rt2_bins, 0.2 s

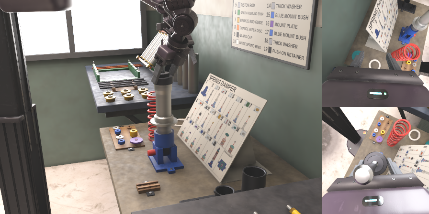R 432 -38 318, -34 32 -88, 68 73 0, 68. L 545 314 301, 30 -51 -81, -86 -50 0, 66. Base. Camera 424 -1138 575, 0 95 -31, 100 -1 -3

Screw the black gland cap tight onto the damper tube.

0 128 128 128 128 128 74 126 128 128 128 128 128 128 102 128 128 128
